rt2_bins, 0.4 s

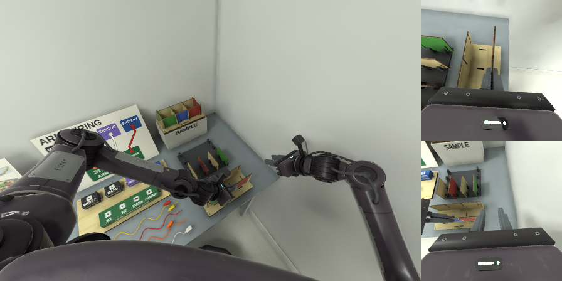R 516 -163 211, 51 49 -71, 69 -72 0, 29. L 416 -20 91, 47 -49 -73, -72 -69 0, 3. Base. Head 11 50. Camera 131 14 749, 63 12 -77, 19 -98 0

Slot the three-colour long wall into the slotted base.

0 128 128 128 128 128 128 188 128 128 123 128 128 128 254 128 128 128 128 128
